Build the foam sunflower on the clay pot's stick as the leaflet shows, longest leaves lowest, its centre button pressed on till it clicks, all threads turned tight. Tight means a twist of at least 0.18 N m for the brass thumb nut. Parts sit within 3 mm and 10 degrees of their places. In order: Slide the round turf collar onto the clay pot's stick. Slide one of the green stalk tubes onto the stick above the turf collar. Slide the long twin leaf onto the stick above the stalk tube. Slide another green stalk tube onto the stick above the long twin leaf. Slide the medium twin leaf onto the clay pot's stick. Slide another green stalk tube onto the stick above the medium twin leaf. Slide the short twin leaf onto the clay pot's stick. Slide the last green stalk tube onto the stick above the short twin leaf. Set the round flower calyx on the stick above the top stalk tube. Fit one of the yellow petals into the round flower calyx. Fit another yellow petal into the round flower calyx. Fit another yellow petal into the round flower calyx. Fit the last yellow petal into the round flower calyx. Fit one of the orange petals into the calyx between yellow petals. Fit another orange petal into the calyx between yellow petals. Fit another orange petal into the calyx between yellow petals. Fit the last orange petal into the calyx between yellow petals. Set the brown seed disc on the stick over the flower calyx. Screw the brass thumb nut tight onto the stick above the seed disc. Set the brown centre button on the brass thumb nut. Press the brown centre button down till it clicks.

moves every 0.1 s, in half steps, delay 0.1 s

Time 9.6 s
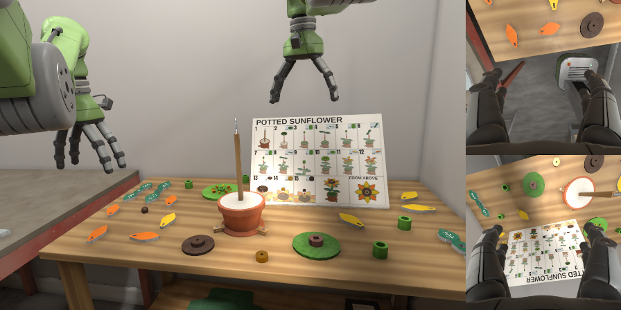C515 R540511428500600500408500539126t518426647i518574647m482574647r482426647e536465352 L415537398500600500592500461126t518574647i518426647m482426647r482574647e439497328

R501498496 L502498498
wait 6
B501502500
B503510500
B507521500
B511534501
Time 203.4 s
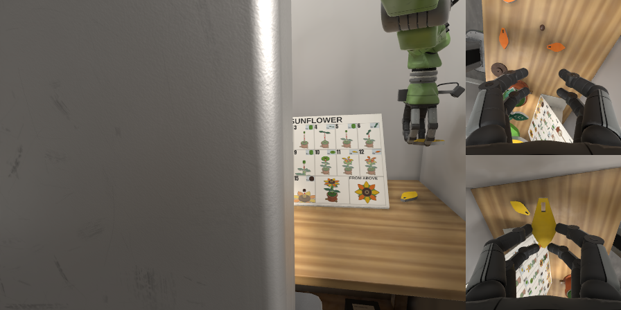C515 R619545438500600500469500405035t518476647i518526646m482514644r482485643e574471376 L444529464500600500497500600048t519532647i518468647m482468646r482532646e438480387

hold
hold
R481494493500494500500
R461488488500488500500
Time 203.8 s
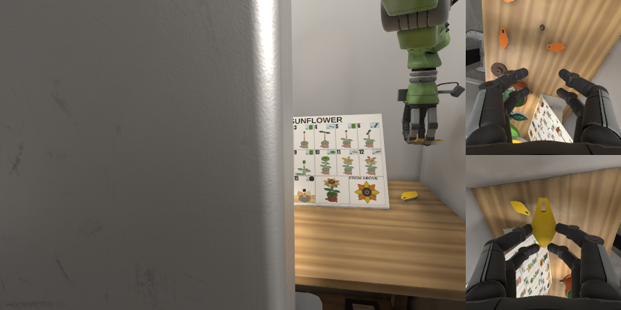C515 R619546438500600500469500405035t518476647i518526646m482514644r482485643e574471376 L444529464500600500497500600048t519532647i518468647m482468646r482532646e438480387

R443486482500482500500
R436482480500478500500
R425482477500472500500
R419480477498470501500
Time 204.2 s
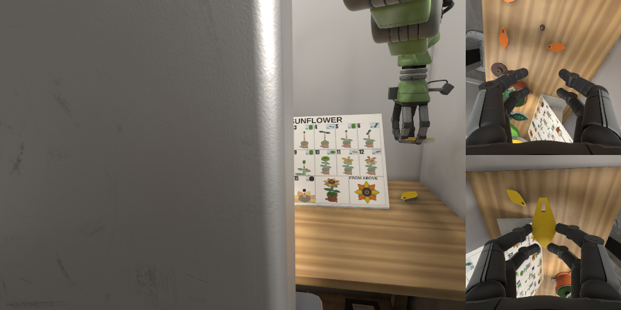C515 R610543435500600501480501402035t518476647i518526646m482514644r482485643e566476371 L444529464500600500497500600048t519532647i518468647m482468646r482532646e438480387

R419482477498470501500
R421482478498470501500
R421482478498470501500
R421482478499470502500
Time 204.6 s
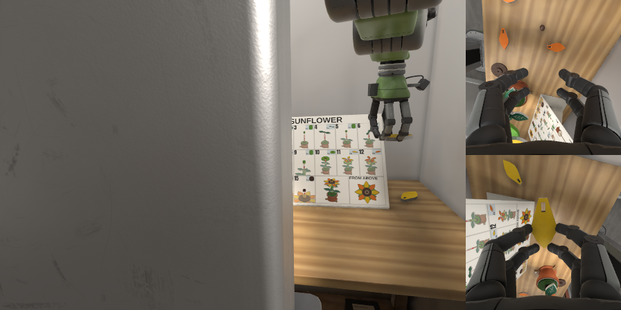C515 R594539431501600501501501400035t518476647i518526646m482514644r482485643e556481363 L444529464500600500497500600048t519532647i518468647m482468646r482532646e438480387

R414480476499468502500
R406478474498466501500
R396476471498462501500
R388474469498458501500
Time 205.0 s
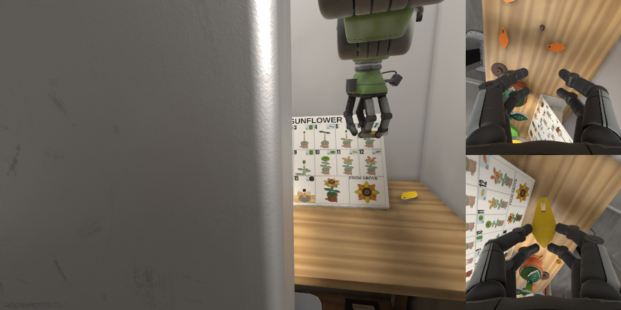C515 R577535427501600501523500403035t518476647i518526646m482514644r482485643e546482355 L444529464500600500497500600048t519532647i518468647m482468646r482532646e439480388

R383474468499456502500
R383474468499458502500
R385474467499458502500 L499498498
R386474469498456501500
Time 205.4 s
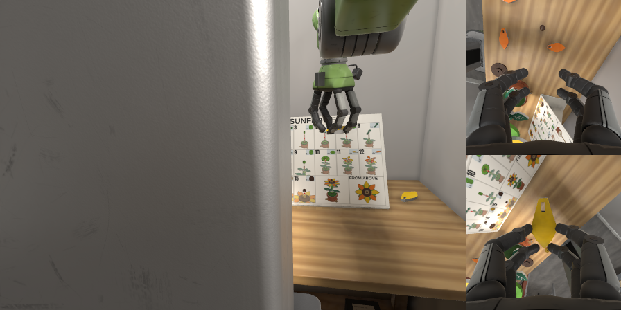C515 R553530420501600501551500414035t518476647i518526646m482514644r482485643e537482345 L444529464500600500497500600048t519532647i518468647m482468646r482532646e439480388

R384474470498456501500
R383474468498456501500
R385478467499456502500
R385484467497456503500
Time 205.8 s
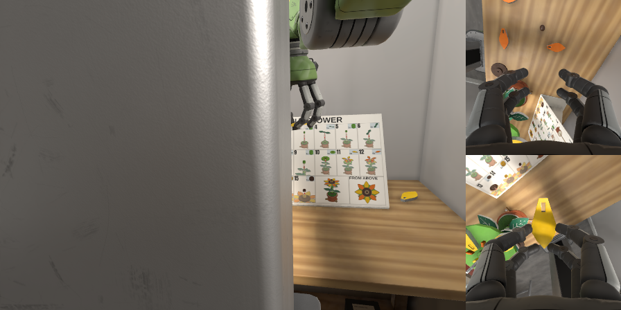C515 R530525414502600501574500433035t518476647i518526646m482514644r482485643e531479338 L444529464500600500497500600048t519532647i518468647m482468646r482532646e438480388

R383490466499456502500
R383496466499456502500
R390502468499458502500
R401508473498464501500
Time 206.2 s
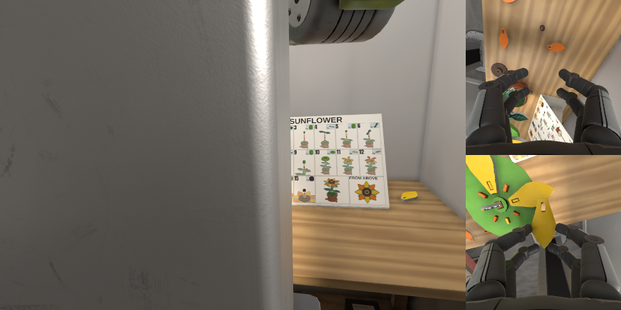C515 R506522408501600501591499459035t518476647i518526646m482514644r482485643e527478336 L444529464500600500497500600048t519532647i518468647m482468646r482532646e439480388

R431518482499476502500
R461526488501486502500
R488520493501494502500
hold
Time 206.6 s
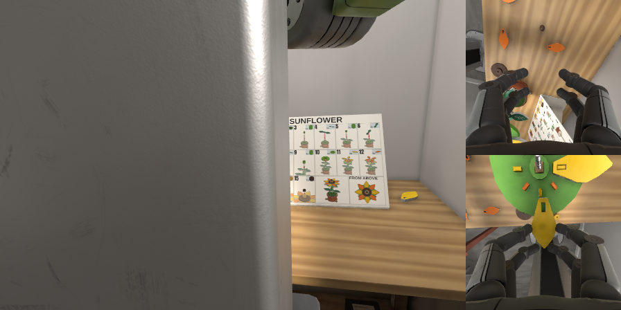C515 R491526404501600500597499477035t518476647i518526646m482514644r482485643e523480336 L444529464500600500497500600048t519532647i518468647m482468646r482532646e439480388

hold
R501500498
R500500500
R502502514502502501500
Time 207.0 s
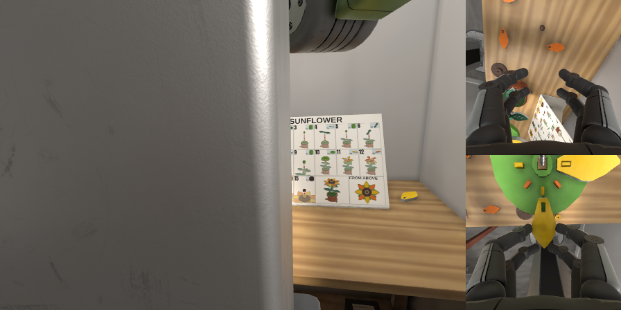C515 R491527404500600500597500478035t518476647i518526646m482514644r482485643e524481336 L444529464500600500497500600048t519532647i518468647m482468646r482532646e438480388

R505506526e494516522 Le501498502
R506510523502502499500
R504512513502502499500
R501510504
